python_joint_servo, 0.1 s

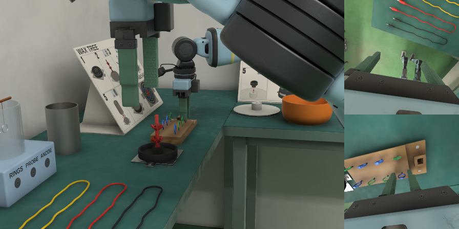R joints 130 72 -97 89 92 -89 22, 514 -501 47, 1 0 -100, -9 -100 0, 31. L joints 161 48 -95 100 119 -108 55, 459 259 292, 0 0 -100, 0 -100 0, 110. Torso joints 311. Base. Camera 309 859 416, 17 -95 -26, -98 -17 -2
right.servo_j([2.275, 1.257, -1.697, 1.552, 1.603, -1.557, 0.380])
right.gripper.move(0.031)
left.servo_j([2.806, 0.845, -1.653, 1.745, 2.084, -1.888, 0.966])
left.gripper.move(0.110)
torso.move(0.311)
base.move(0.000, 0.000, 0.000)

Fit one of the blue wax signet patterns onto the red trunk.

right.gripper.move(0.027)
